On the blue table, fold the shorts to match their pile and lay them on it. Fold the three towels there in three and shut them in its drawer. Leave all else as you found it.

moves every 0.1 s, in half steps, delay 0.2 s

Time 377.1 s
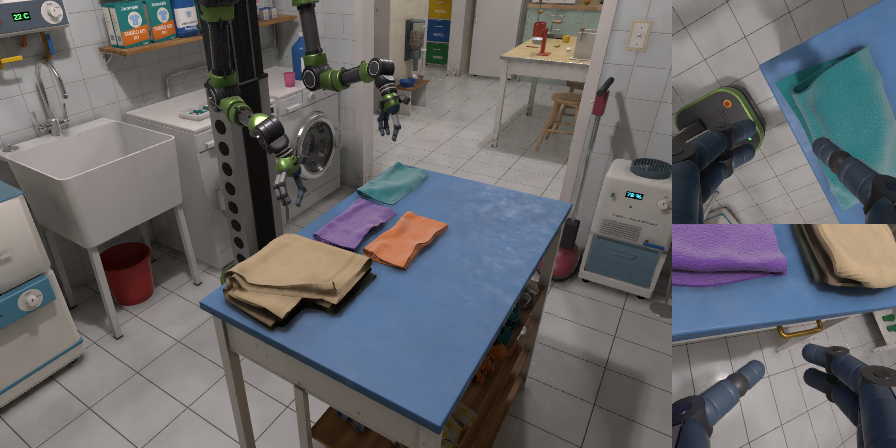C530 R458675593511570429438449440032t500475646i512524647m488524647e396618695 L546654684501600500540500408049t500533645i512468647m488468647e479619759

R452500448473462514500 L516478489t500501500i500499500m500499500
R454498452475462513500 L516478489t500501500i500499500m500499500
R456500455476462514500 L515478490t500501500
R457500459476462514500 L515480490i500498500m500498500
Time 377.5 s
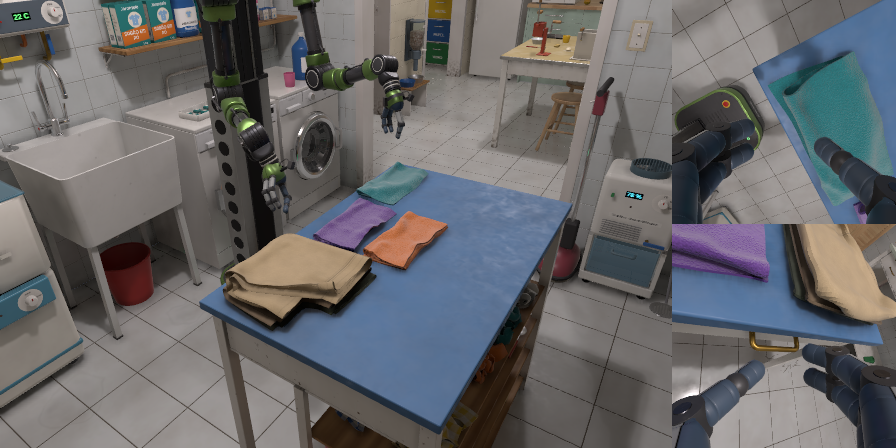C530 R451675584521561424454437437032t500475646i512524647m488524647e399618695 L549651682501600500540500408051t500535645i512467647m488467647e481618757

R459502463476460514500 L513482491t500501500
R460504467476460514500 L513484491t500501500
R462502470476460514500 L511484492t500501500
R465504474476462514500 L511484492t500501500i500499500m500499500
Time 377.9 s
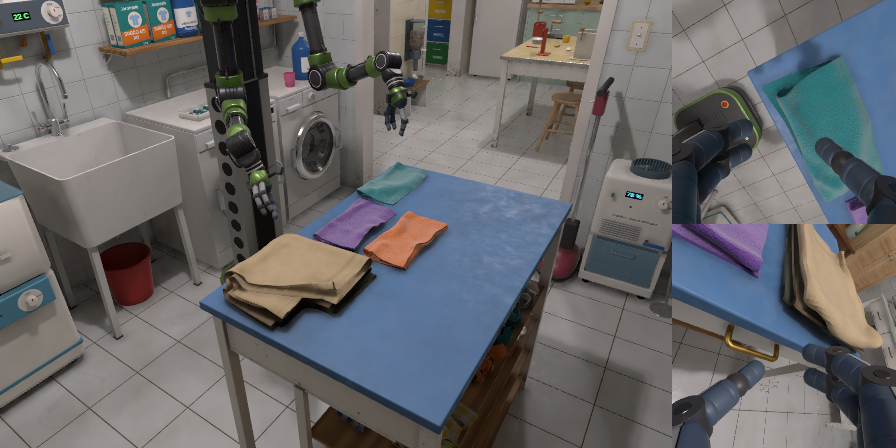C530 R445675577534553422473426438032t500475646i512524647m488524647e402618693 L552648680501600500540500408053t500536645i512465647m488465647e484617754

R465504478479462515500 L510484493t500501500
R467506481479460515500 L510486493t500501500i500499500m500499500
R468508486479460515500 L508488494t500501500
R470508492479460515500 L508488494
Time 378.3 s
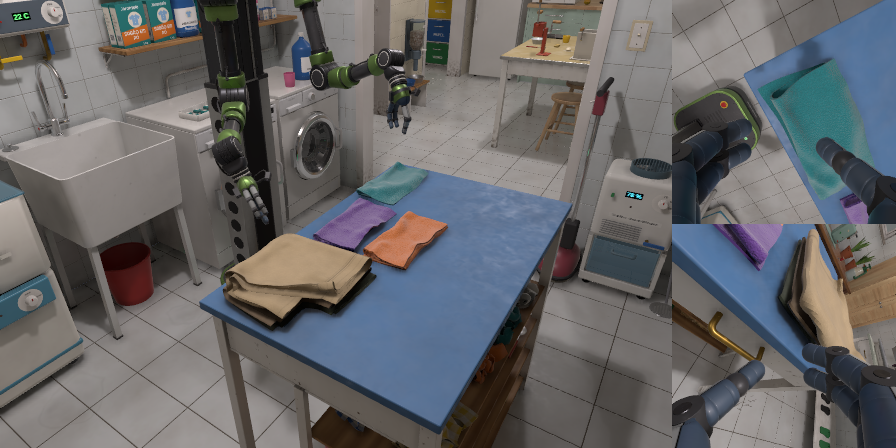C530 R439676572549545426495416446032t500475646i512524647m488524647e405619689 L554646678501600500540500408055t500537645i512465647m488464647e487616752

R471508496479460515500 L507490495
R471508501479460515500 L505490497t500501500i500499500m500499500
R472512505478460513500 L505492497
R473512507478460513500 L503492498
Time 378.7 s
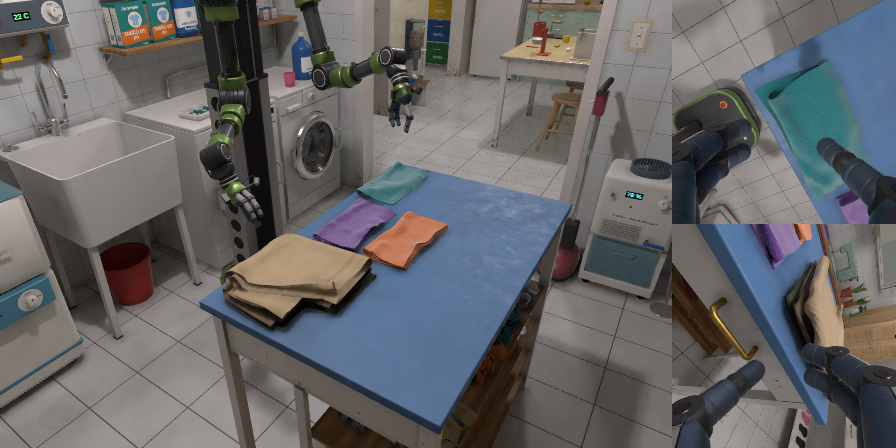C530 R435678571561542432512411456032t500475646i512524647m488524647e406619686 L555644677501600500540500408056t500537645i512464647m488464647e488616750

R474512508480462514500 L503494498
R477510509482466513500 L502494499
R481508508487474509500 L503494500
R486506508490482507500
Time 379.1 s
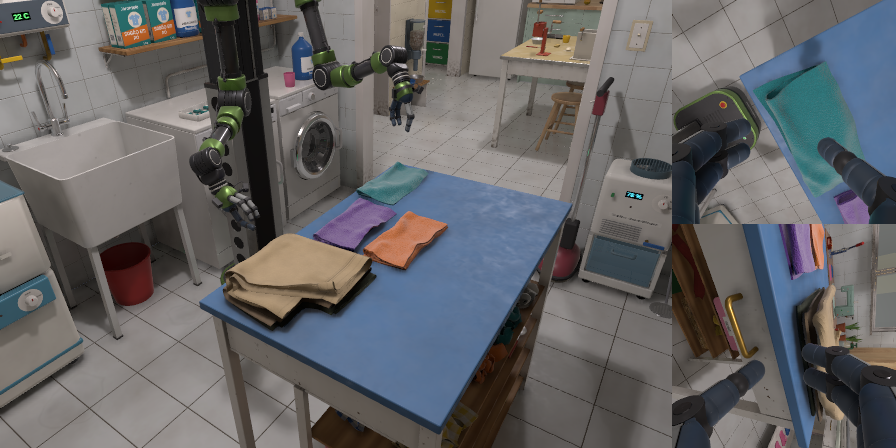C530 R430680572573539444528408473032t500475646i512524647m488524647e406620682 L556643676501600500540500408057t500538645i512464647m488464647e489615749

R492504506493490505500
hold
hold
hold
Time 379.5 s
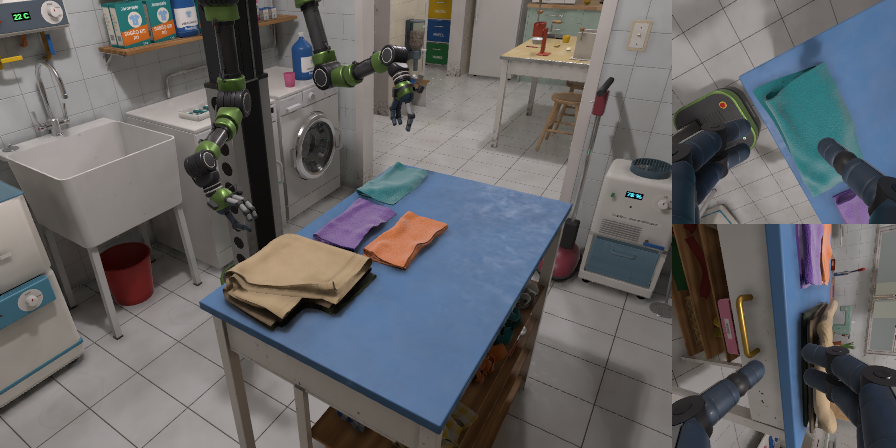C530 R429681573576539448533408480032t500475646i512524647m488524647e406620681 L556643676501600500540500408057t500538645i512464647m488464647e490615749

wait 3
R500498503
hold
hold
R500502503 L500504503
R500514503e499516498 L500514503e500516500
R500532503e499534498 L500532503e502534499
R500550503e500550497 L500550503e500550500
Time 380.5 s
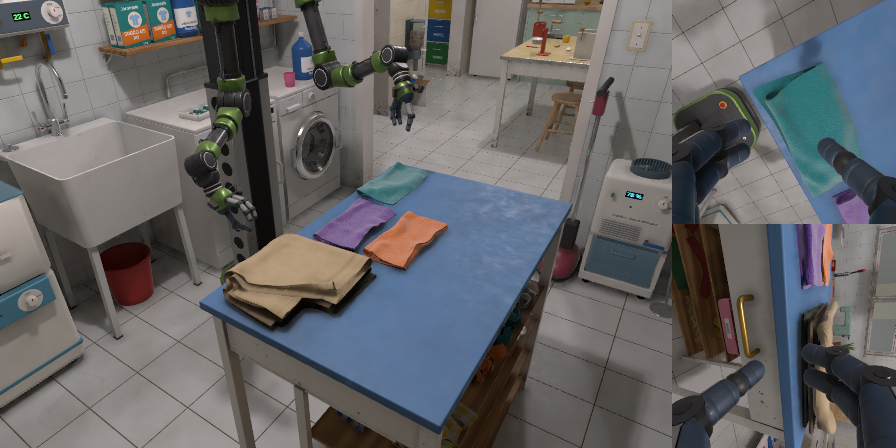C530 R429681573576539448533408480032t500475646i512524647m488524647e406620681 L556643676501600500540500408057t500538645i512464647m488464647e490615749

R501564502e499556496 L500564503e498556501
R501564502e499556496 L500564503e498556501
R498560501e499556496 L498560501e498556501
R498552501e499556498 L498554501e500554500
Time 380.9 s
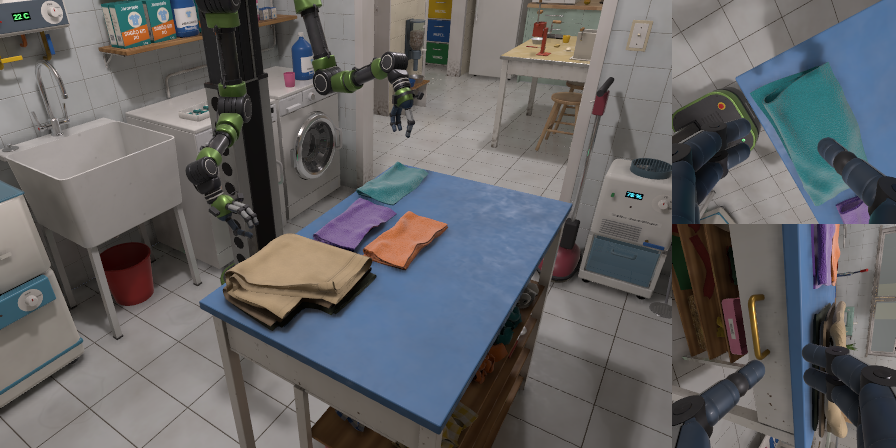C530 R429688573576539448533408480032t500475646i512524647m488524647e406626681 L556650676501600500540500408057t500538645i512464647m488464647e489622749

R498552501e499554498 L498554501e502554499
R500548503e500554500 L500550503e502554499
R500540503e501554502 L500540503e503552498
Re500538503 Le505538497
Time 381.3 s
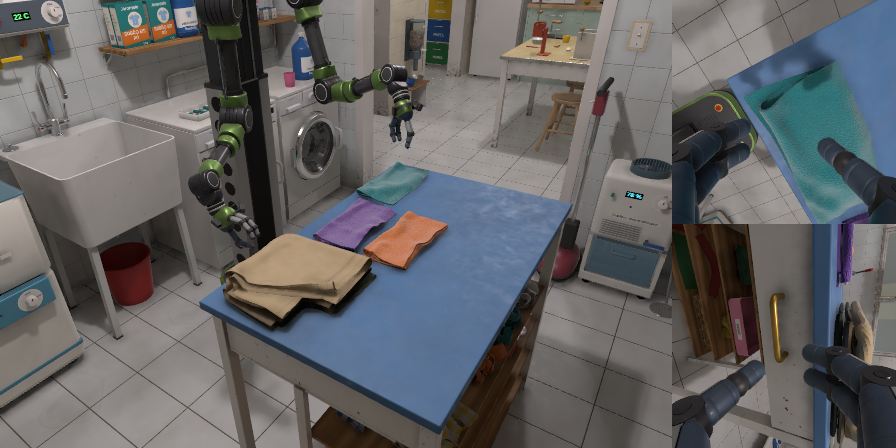C530 R429698573576539448533408480032t500475646i512524647m488524647e406635680 L556660676501600500540500408057t500538645i512464647m488464647e489631749

hold
hold
hold
R498500501
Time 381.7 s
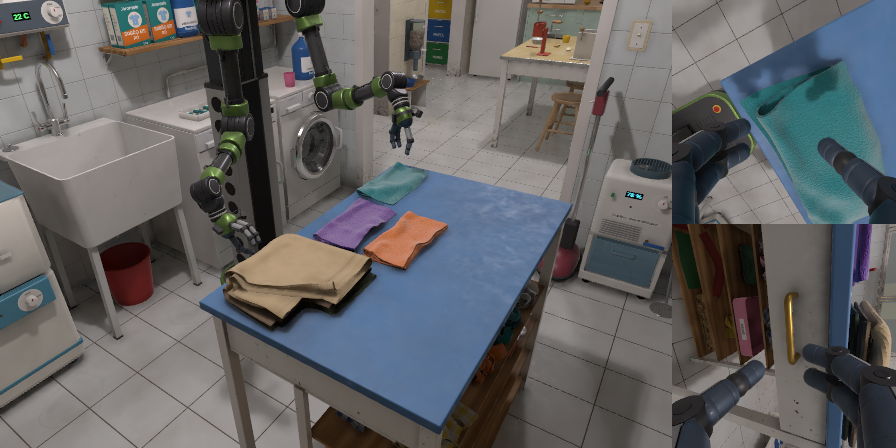C530 R429703573576539448533408480032t500475646i512524647m488524647e406642681 L556665676501600500540500408057t500538645i512464647m488464647e490638749

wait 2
R504500499
R512502496499500498500
R520506491499500496500
R528508488498500494500
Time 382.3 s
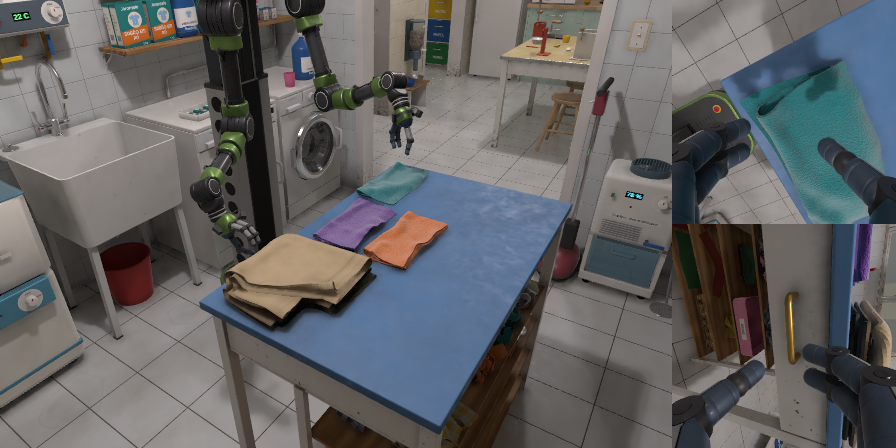C530 R429703573576539448533408480032t500475646i512524647m488524647e406642681 L556665676501600500540500408057t500538645i512464647m488464647e490638749

R532510483497500492500
R538510481497502492500
R540512480497502492500
R541512479497502492500
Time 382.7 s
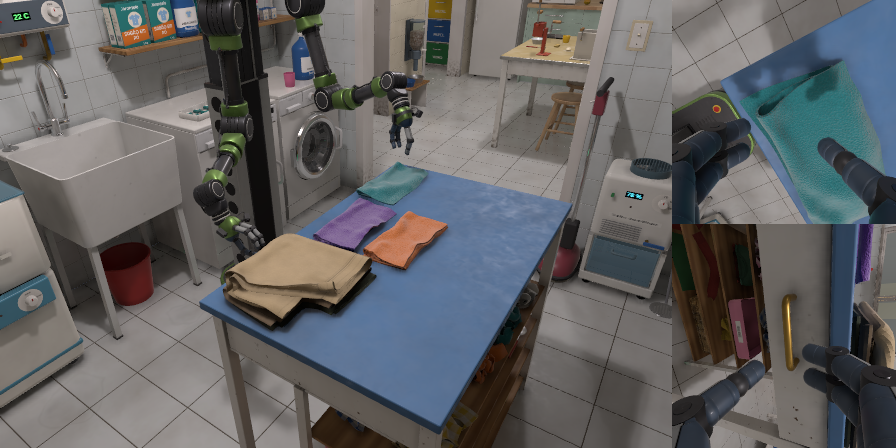C530 R433705571577536448531407481032t500475646i512524647m488524647e406642679 L556665676501600500540500408057t500538645i512464647m488464647e490638749

R540512477495502493500
R539512475495502493500t500501500i500499500m500499500
R539514475
R539512475499500496500
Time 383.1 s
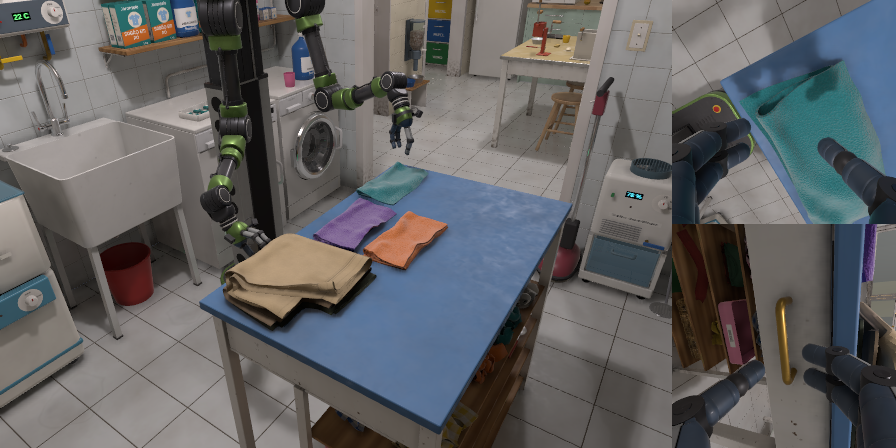C530 R441707567578531446526405483031t500475646i512524647m488524647e406642674 L556665676501600500540500408057t500538645i512464647m488464647e490638749

R538512474
R537512476
R536512478
R531510481
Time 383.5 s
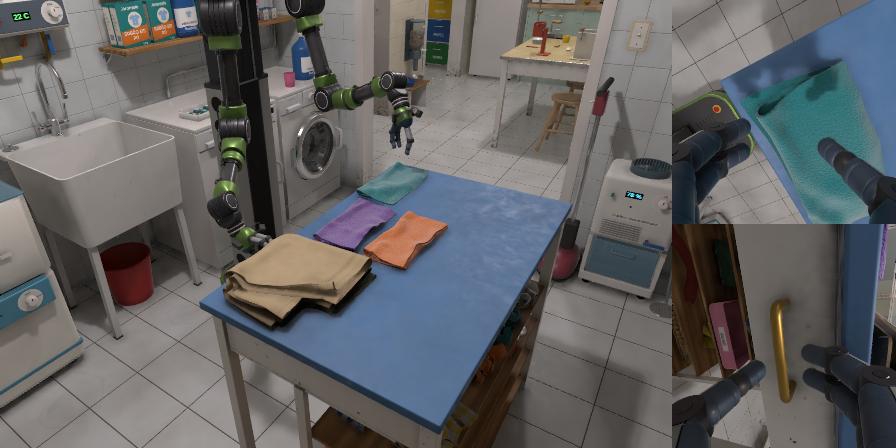C530 R448709562579529446524404483030t500476646i512523647m488523647e406642668 L556665676501600500540500408057t500538645i512464647m488464647e490638749

R526508484
R519506489
hold
hold
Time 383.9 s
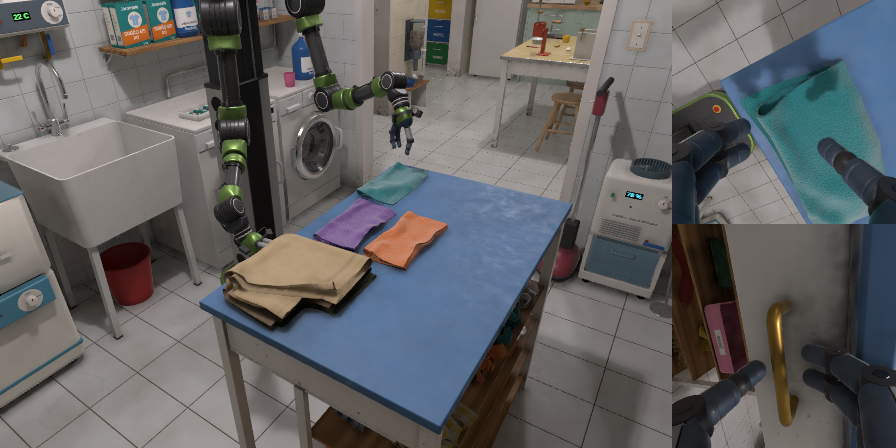C530 R452711559579529446524404483030t500476646i512523647m488523647e407641664 L556665676501600500540500408057t500538645i512464647m488464647e490638749

hold
hold
R500500500t500502500i500498500m500498500
R500502500t500510497i500492498m500493498
Rt500505500i500495500m500495500
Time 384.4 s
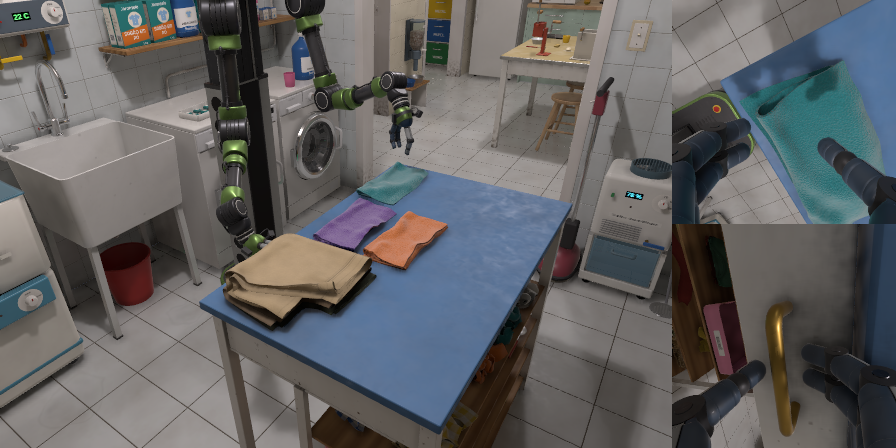C530 R454712558579529446524404483030t500476646i512523647m488523647e407641663 L556665676501600500540500408057t500538645i512464647m488464647e490638749

Rt500504500i500496500m500496500
Rt500500501i500499500m500500501
Rt500511496i500491497m500492497
Rt500501500i500499500m500498500
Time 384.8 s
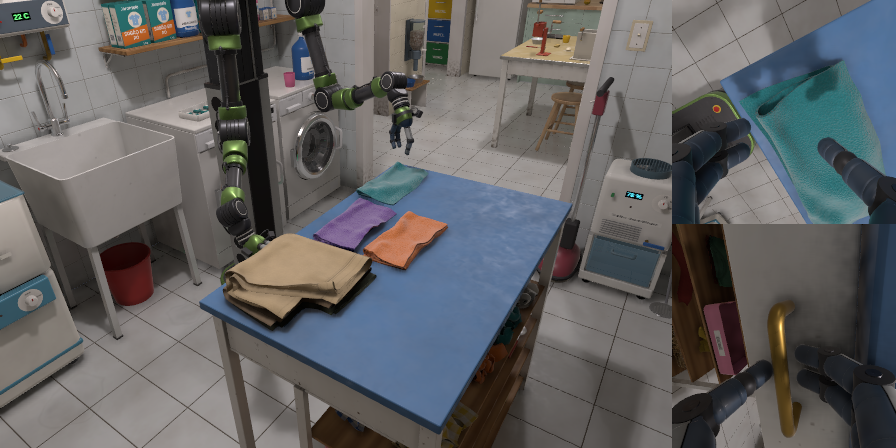C530 R454712558579529446524404483018t500482645i512517646m488517646e407641662 L556665676501600500540500408057t500538645i512464647m488464647e490638749

Rt500505498i500496499m500496499
Rt500511495i500491497m500491497
Rt500522489i500483493m500482493
Rt500520489i500485493m500484493
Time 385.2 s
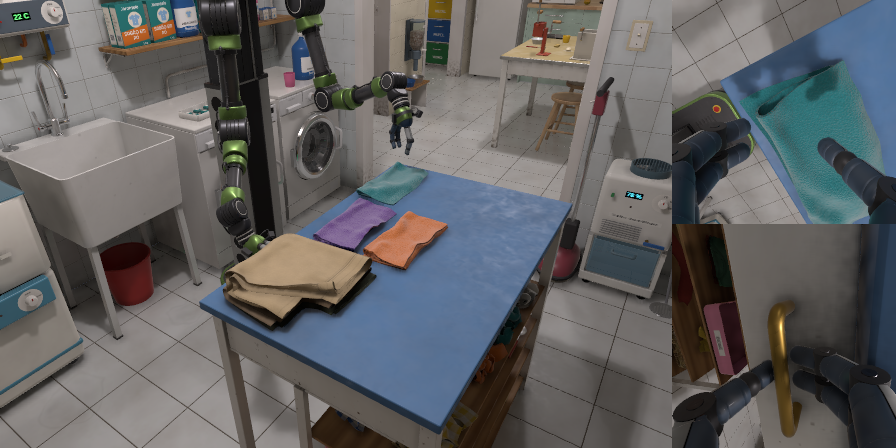C530 R454712558579529446524404483008t500488643i512513645m488513645e407641662 L556665676501600500540500408057t500538645i512464647m488464647e490638749

Rt500516492i500490496m500490496
Rt500508498i500497500m500498500
Rt500503500i500502502m500502502
Rt500510496i500496499m500497499
